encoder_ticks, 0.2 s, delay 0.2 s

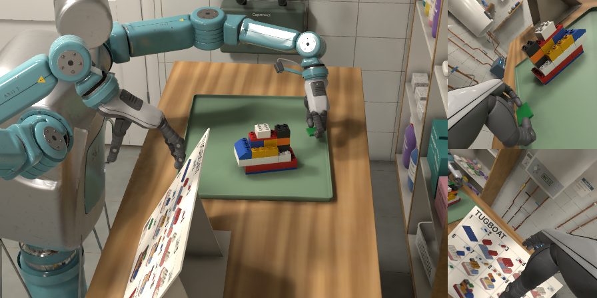R joints 52 124 5 114 123 -81 22, 370 -392 320, 0 0 -100, 100 0 0, 96, tips 15 -12 123, 21 106 124, 4 106 125. L joints 108 27 -97 48 127 -66 -60, 680 178 33, 0 0 -100, -30 96 0, 15, tips 17 -25 107, 17 -67 108, 6 -44 65. Torso joints 170. Base. Camera 620 -1457 1036, -9 84 -54, 100 10 -1
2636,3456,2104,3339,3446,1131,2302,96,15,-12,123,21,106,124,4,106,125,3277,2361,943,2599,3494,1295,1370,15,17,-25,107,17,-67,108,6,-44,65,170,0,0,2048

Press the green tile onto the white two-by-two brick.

2635,3456,2104,3340,3445,1132,2302,96,15,-12,123,21,106,124,4,106,125,3391,2421,917,2855,3475,1333,1570,0,17,-31,104,18,-62,106,6,-45,63,170,0,0,2048
